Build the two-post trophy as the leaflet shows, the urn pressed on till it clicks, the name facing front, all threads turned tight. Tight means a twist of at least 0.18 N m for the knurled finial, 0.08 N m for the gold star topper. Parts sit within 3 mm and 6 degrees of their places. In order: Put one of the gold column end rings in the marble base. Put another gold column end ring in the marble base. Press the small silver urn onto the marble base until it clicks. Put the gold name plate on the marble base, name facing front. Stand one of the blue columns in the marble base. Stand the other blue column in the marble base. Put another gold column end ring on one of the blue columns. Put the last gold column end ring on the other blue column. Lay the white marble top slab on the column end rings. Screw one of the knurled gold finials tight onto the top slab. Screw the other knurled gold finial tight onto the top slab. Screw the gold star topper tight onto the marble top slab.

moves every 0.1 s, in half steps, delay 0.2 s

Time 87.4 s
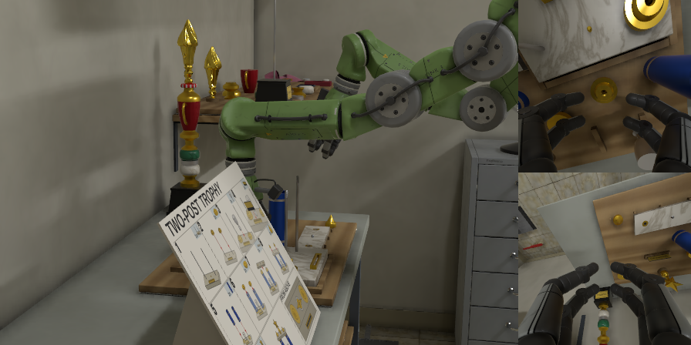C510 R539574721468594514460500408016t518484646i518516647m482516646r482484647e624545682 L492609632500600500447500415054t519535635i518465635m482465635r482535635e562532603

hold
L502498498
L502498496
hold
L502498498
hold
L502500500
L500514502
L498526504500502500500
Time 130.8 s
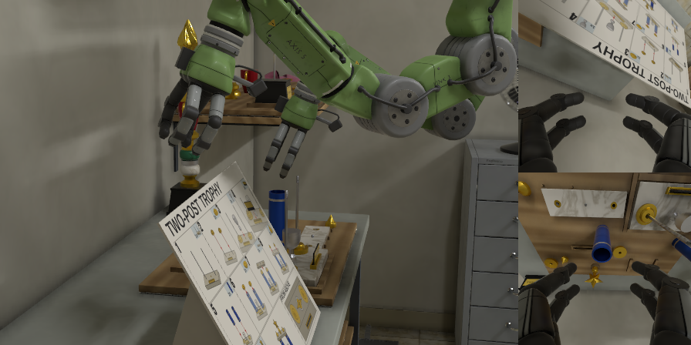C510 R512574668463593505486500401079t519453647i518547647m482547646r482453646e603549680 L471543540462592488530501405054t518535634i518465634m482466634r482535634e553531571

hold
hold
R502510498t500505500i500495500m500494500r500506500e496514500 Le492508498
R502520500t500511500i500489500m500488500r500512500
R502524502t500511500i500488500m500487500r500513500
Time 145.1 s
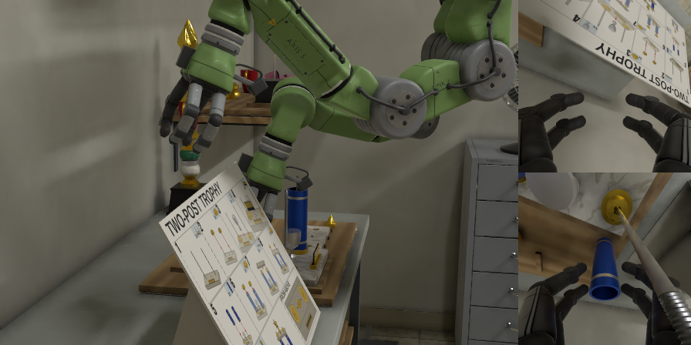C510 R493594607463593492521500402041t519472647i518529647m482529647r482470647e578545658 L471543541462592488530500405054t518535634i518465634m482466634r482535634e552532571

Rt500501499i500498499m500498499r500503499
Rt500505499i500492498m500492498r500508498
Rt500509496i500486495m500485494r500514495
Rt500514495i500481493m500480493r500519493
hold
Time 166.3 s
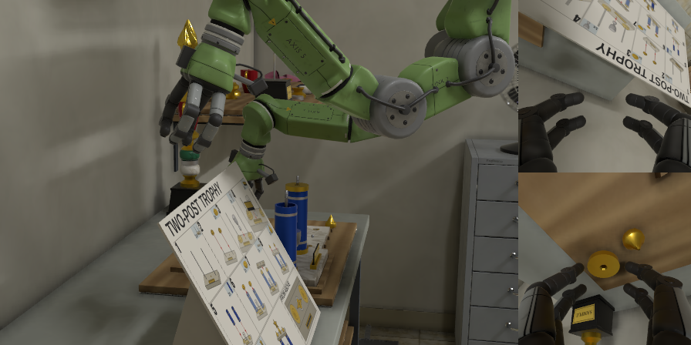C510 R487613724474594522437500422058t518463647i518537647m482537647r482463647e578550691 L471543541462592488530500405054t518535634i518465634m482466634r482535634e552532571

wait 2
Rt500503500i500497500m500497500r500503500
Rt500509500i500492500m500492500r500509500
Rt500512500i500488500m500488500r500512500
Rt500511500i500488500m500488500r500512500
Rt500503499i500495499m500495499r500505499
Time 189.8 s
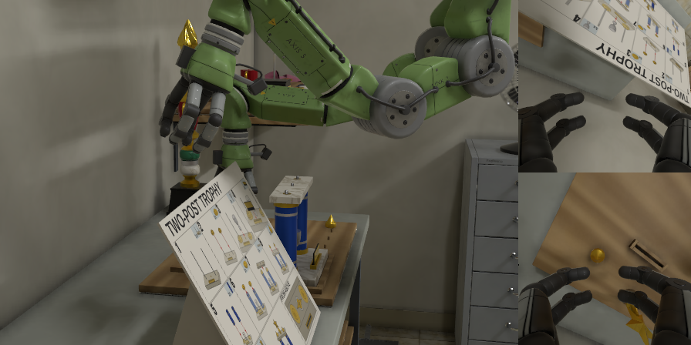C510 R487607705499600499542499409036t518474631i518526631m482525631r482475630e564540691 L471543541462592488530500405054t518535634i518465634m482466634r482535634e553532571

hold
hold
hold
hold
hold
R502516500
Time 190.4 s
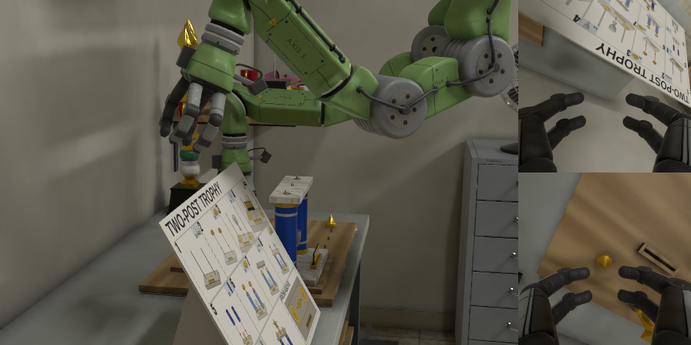C510 R487609707500600499539500408036t518474631i518526631m482525631r482475630e563540692 L471543541462592488530500405054t518535634i518465634m482466634r482535634e553532571

R502532500502500500500
R502538500
R502536500
R502530500
R502522500
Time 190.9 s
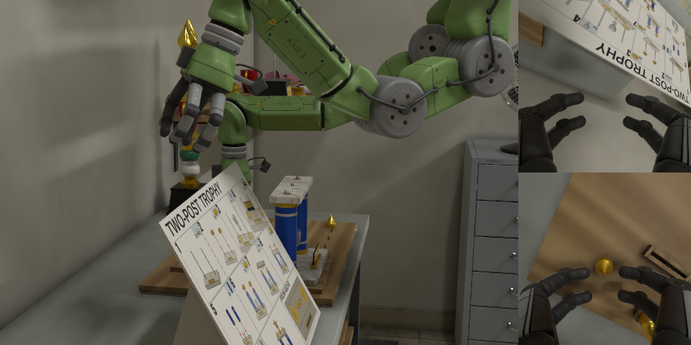C510 R487617707500600500539500408036t518474631i518526631m482525631r482475630e561540692 L471543541462592488530500405054t518535634i518465634m482466634r482535634e553532571

R502512500
hold
hold
Rt500502500i500497500m500497500r500503500
Rt500505500i500495500m500495500r500505500
hold
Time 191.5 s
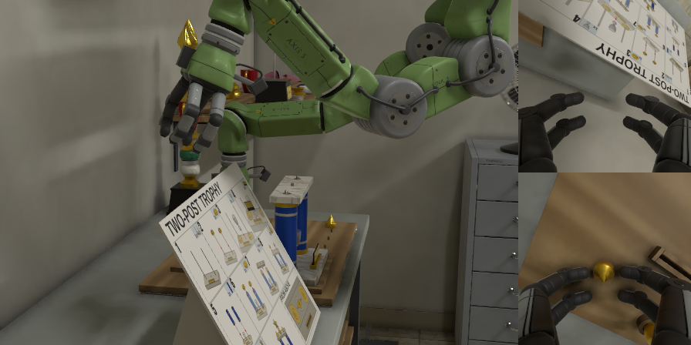C510 R487620707500600500539500408035t518475631i518526630m482525630r482475630e561540692 L471543541462592488530500405054t518535634i518465634m482466634r482535634e553532571

Ri500495500m500495500r500505500
Rt500502500i500495500m500495500r500505500
Rt500502500i500495500m500495500r500505500
Rt500498500i500501500m500495500r500505500
Ri500501500m500495500r500505500
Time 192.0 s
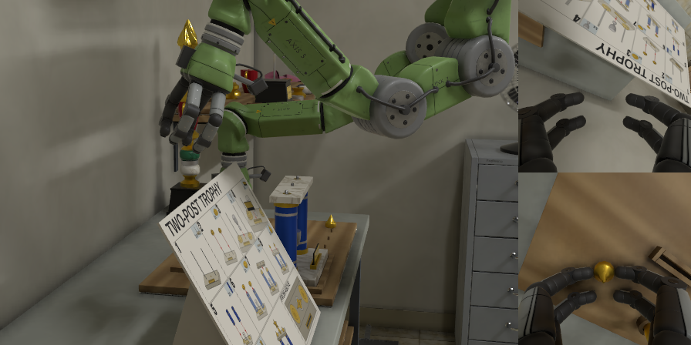C510 R487620707500600500539500408024t518479631i518519631m482517630r482483630e561540692 L471543541462592488530500405054t518535634i518465634m482466634r482535634e553532571

Rm500495500r500505500
Rm500495500r500505500
Rm500495500r500505500
Rm500495500r500505500
Rm500495500r500505500
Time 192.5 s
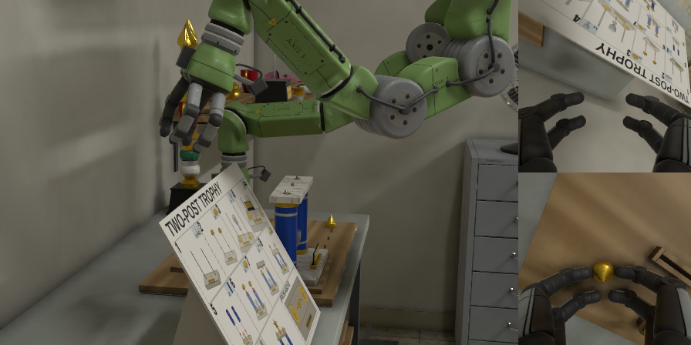C510 R487620707500600500539500408027t518477630i518520630m482510630r482489630e561540692 L471543541462592488530500405054t518535634i518465634m482466634r482535634e553532571

Rm500495500r500505500
Rt500505499i500497499m500498499r500502499
Rt500509498i500491497m500494496r500506496
Rt500512496i500486494m500489492r500511492
Ri500486494m500489493r500512493
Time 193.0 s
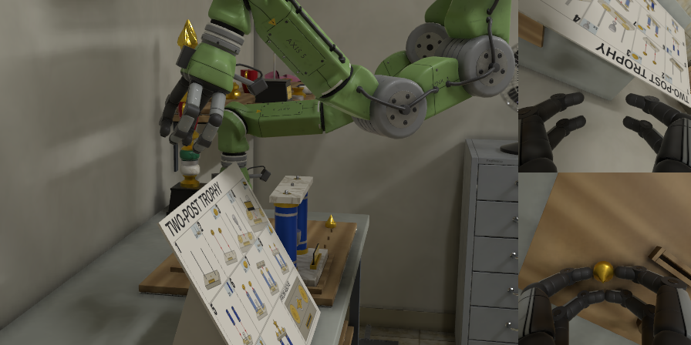C510 R487620707500600500539500408023t518480630i518519630m482506630r482493630e561540692 L471543541462592488530500405054t518535634i518465634m482466634r482535634e553532571

Rt500510495m500488493
Rt500510496i500486494
hold
hold
R502480500
R504460498500498500500
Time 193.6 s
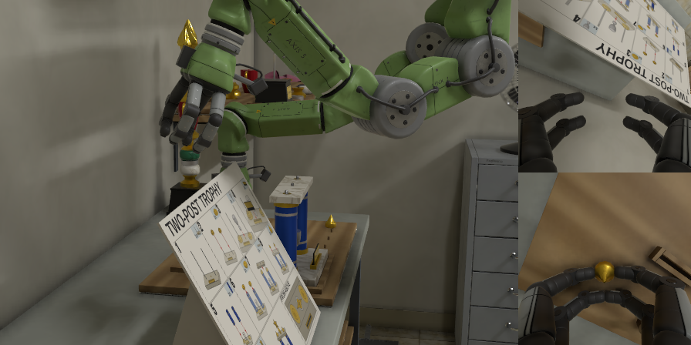C510 R487620707500600500539500408021t518482631i518519631m482506630r482494630e561540692 L471543541462592488530500405054t518535634i518465634m482466634r482535634e553532571

R510450490500494500500
R517452480500490500500
R527452463500482500500
R537450449500474498500
R546444439500468498500
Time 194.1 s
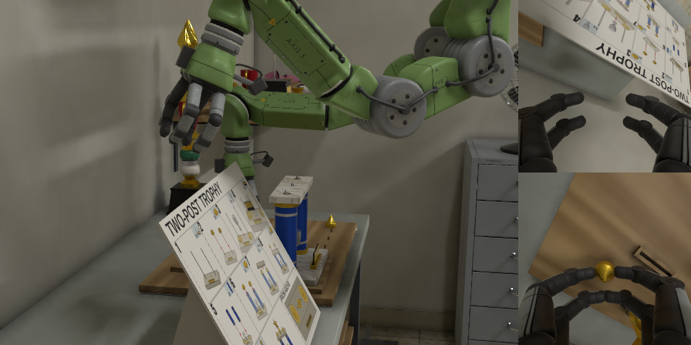C510 R491607701499600501548501413021t518482631i518519631m482506630r482494630e567542689 L471543541462592488530500405054t518535634i518465634m482466634r482535634e553532571

R550438431498464498500
R552436427498464498500
R552436427500462498500
R552436427500462498500
R552436427498462498500
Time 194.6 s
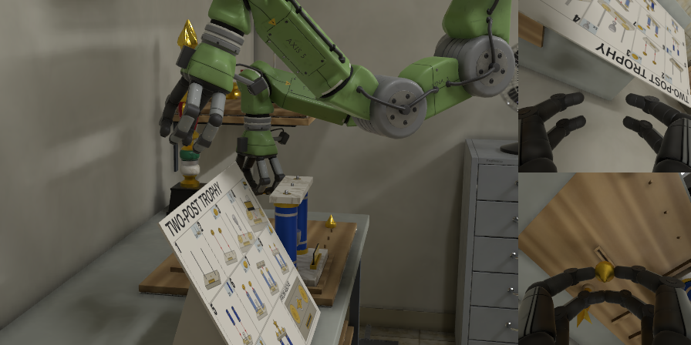C510 R502592684499600501572501430021t518482631i518519631m482506630r482494630e579544683 L471543541462592488530500405054t518535634i518465634m482466634r482535634e553532571

R552434427498462498500
R550436427500464498500
R548440423500462498500
R546446417500460496500
R538458411500460496500
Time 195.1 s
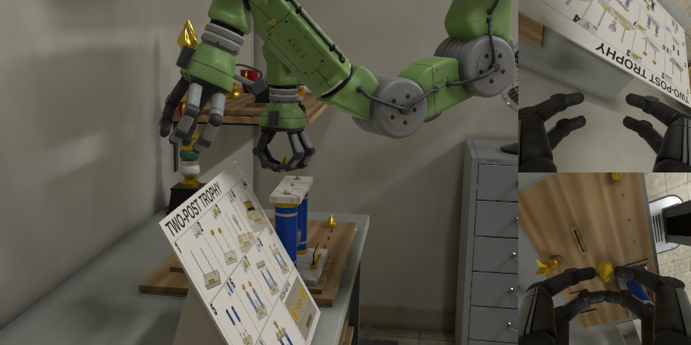C510 R515575664498600500591502458021t518482631i518519631m482506630r482494630e588538678 L471543541462592488530500405054t518535634i518465634m482466634r482535634e552532571

R528472407498460498500
R514490416498464498500
R502502428498472500500
R497508444498478500500
R497508460498484500500
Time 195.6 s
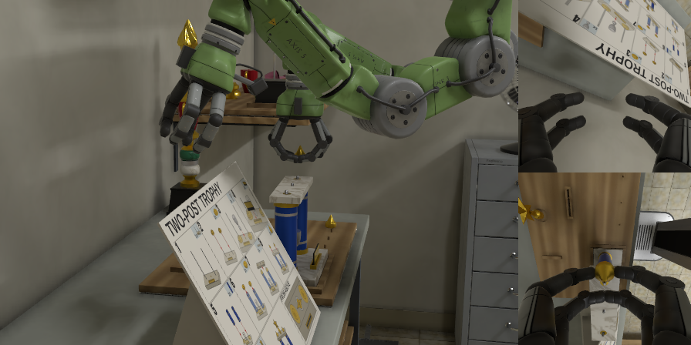C510 R521569641499600500600501490021t518482631i518519631m482506630r482494630e587533672 L471543541462592488530500405054t518535634i518465634m482466634r482535634e552532571

R499506478
R502500494
hold
hold
R502500502500500500500
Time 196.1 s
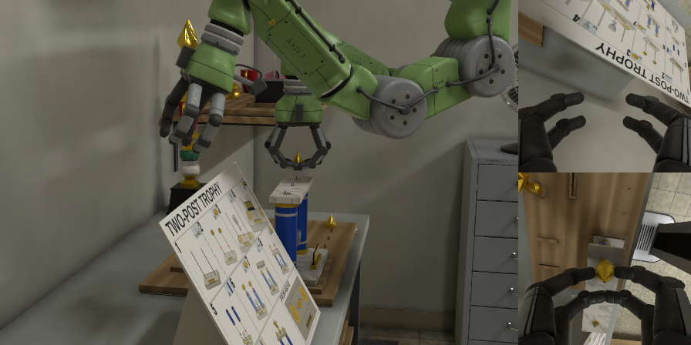C510 R520571636500600500600500497021t518482631i518519631m482506630r482494630e585533669 L471543541462592488530500405054t518535634i518465634m482466634r482535634e552532571

hold
hold
hold
R504506502
R502516500500500502500
R502518500
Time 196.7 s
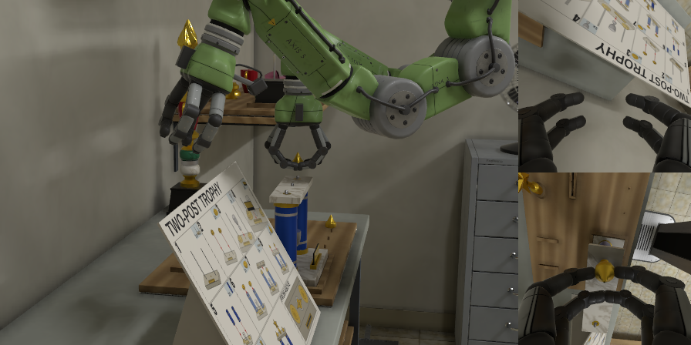C510 R520572636500600500600500497021t518482631i518519631m482506630r482494630e585534669 L471543541462592488530500405054t518535634i518465634m482466634r482535634e552532571

R502514500e500502500
R502512502e500500502
R502512502e500504500
R502508502e498504500
hold
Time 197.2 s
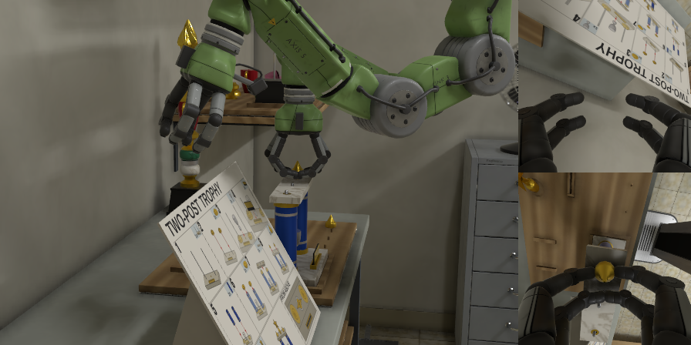C510 R520576635499600500600501497021t518482631i518519631m482506630r482494630e586536669 L471543541462592488530500405054t518535634i518465634m482466634r482535634e553532571

hold
hold
R498500504500528500500
R494500504500560500500
R490502508500586498500e486502496
R488502512498604498500e486496500
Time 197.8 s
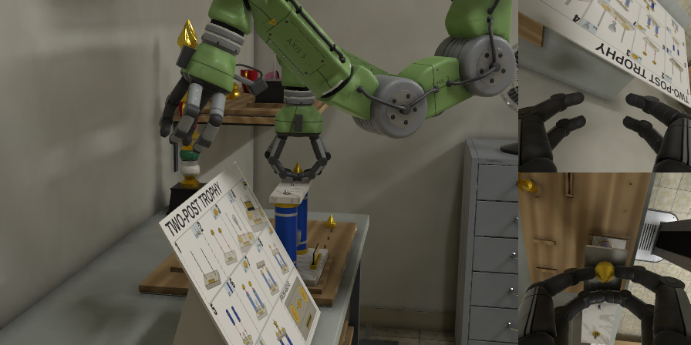C510 R519576635499600500599501483021t518482631i518519631m482506630r482494630e585537669 L471543541462592488530500405054t518535634i518465634m482466634r482535634e552532571

R490500514500612500500e490498502
R492500516500614500500e492504502
R496500520498614500500e496502506
R498500520500614500500e500500508
R502500520500614500500e502500508
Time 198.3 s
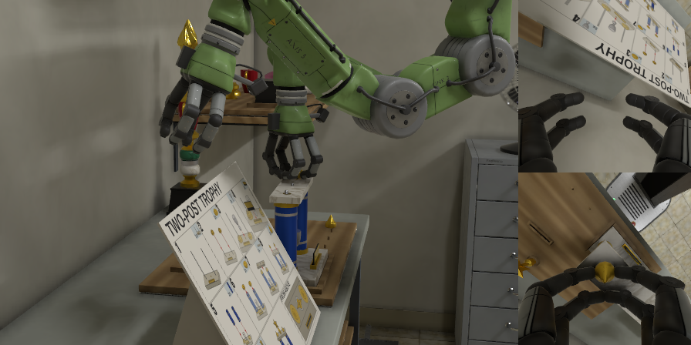C510 R516576638500600500542500409021t518482631i518519631m482506630r482494630e583536670 L471543541462592488530500405054t518535634i518465634m482466634r482535634e553532571

R506500520500616502500e506502508
R510500520500614502500e512502510
R514500518500614500500
R516500514500614500500
R518502512500614500500
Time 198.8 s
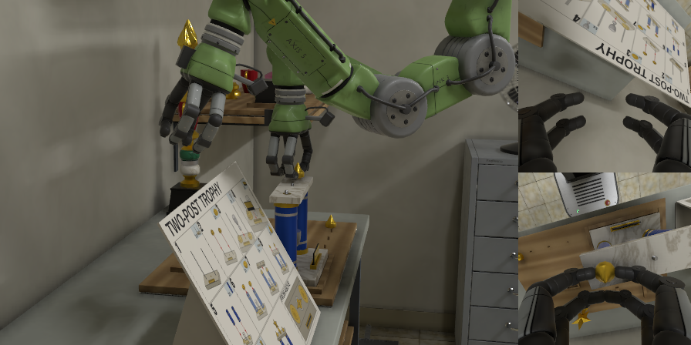C510 R517576643500600500441500419021t518483631i518519631m482506630r482494630e585537671 L471543541462592488530500405054t518535634i518465634m482466634r482535634e553531571

R520500507500614500500
R520500503500614500500
R520500499500612500500
R520500498500610500500
R516500496500596500500
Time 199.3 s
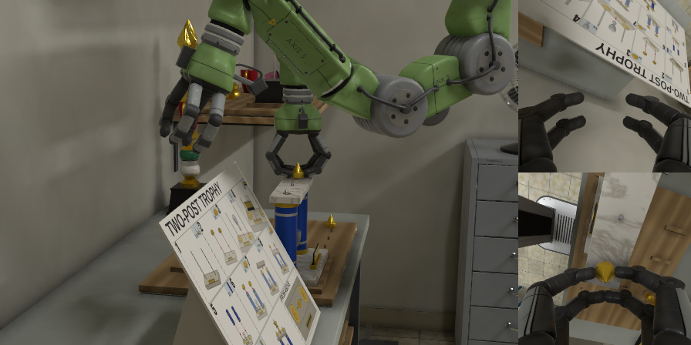C510 R521576644500600500401500512021t518483631i518519631m482506630r482494630e587541672 L471543541462592488530500405054t518535634i518465634m482466634r482535634e553531571

R512500498500570500500
R506500500500536500500i499485493
Ri499485493
Ri499486493
Rt501509495i499486493
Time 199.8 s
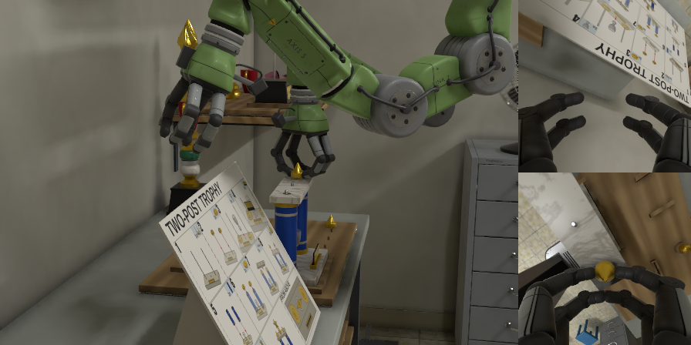C510 R523576643500600500427500568021t518483631i518519631m482506630r482494630e589541673 L471543541462592488530500405054t518535634i518465634m482466634r482535634e553531571

Rt500507496i499489495m500491495r500509495
Rt500502499i500496499m500497499r500503499
R502500502500498500500t499500500i500500501m500501500r500499500
Rt500499500i500501500
R502500504500494500500t500498500i500502500m500502500r500498500
